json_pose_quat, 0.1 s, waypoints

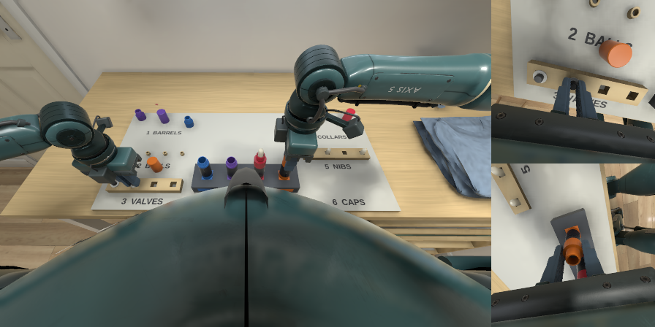R 345 -101 120, 0 0 -100, -100 9 0, 28. L 325 299 45, 1 0 -100, 1 -100 0, 11. Base. Head 0 57. Camera 99 0 484, 54 0 -84, 0 -100 0
{"right": {"position": [0.345, -0.101, 0.120], "rotation": [0.001, 0.674, -0.739, 0.000], "gripper": 0.028}, "left": {"position": [0.325, 0.299, 0.045], "rotation": [0.000, -1.000, -0.004, -0.005], "gripper": 0.011}, "base": [0.000, 0.000, 0.000], "head": [0.002, 0.999]}

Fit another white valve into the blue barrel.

{"right": {"rotation": [0.001, 0.554, -0.833, -0.001], "gripper": 0.000}, "left": {"rotation": [-0.004, -1.000, -0.006, -0.003], "gripper": 0.000}, "base": [-0.001, 0.000, -0.001], "head": [0.015, 0.990]}
